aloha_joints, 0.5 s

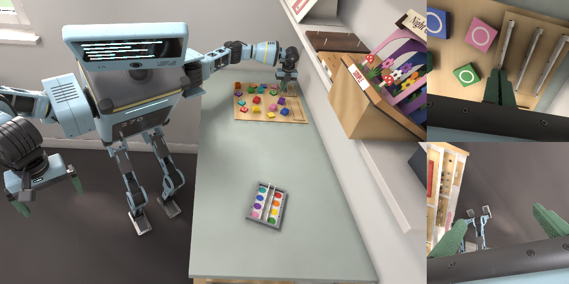R joints 12 130 34 98 128 -91 28, 466 -372 271, 0 0 -100, 0 -100 0, 110. L joints 131 115 -94 66 -94 92 -84, 147 816 32, 0 0 -100, 58 81 0, 2. Torso joints 318. Base. Camera 982 -276 856, -57 43 -70, 56 83 5
[2.279, 2.006, -1.638, 1.153, -1.639, 1.599, -1.471, 0.02, 0.208, 2.277, 0.593, 1.713, 2.231, -1.584, 0.485, 1.00, 0.318, 0.000, 0.000, 0.000]

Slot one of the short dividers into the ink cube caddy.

[2.257, 2.029, -1.501, 1.420, -1.641, 1.729, -1.394, 0.00, 0.210, 2.277, 0.594, 1.712, 2.232, -1.586, 0.485, 1.00, 0.317, 0.000, 0.000, 0.000]
